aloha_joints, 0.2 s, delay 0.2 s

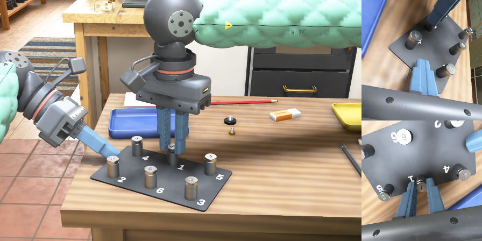R joints 85 49 -83 110 -92 94 134, 728 -199 861, 0 1 -100, 96 29 0, 18. L joints 68 10 -62 65 116 -102 -65, 803 -128 838, -66 -48 -58, -71 64 28, 0. Torso joints 514. Camera 234 258 1227, 65 -62 -43, -69 -73 1
[1.194, 0.180, -1.086, 1.143, 2.017, -1.783, -1.137, 0.00, 1.479, 0.847, -1.448, 1.924, -1.605, 1.632, 2.347, 0.16, 0.514]

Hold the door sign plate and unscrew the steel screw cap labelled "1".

[1.195, 0.181, -1.088, 1.145, 2.014, -1.783, -1.134, 0.00, 1.493, 0.847, -1.458, 1.923, -1.600, 1.633, 1.428, 0.00, 0.511]
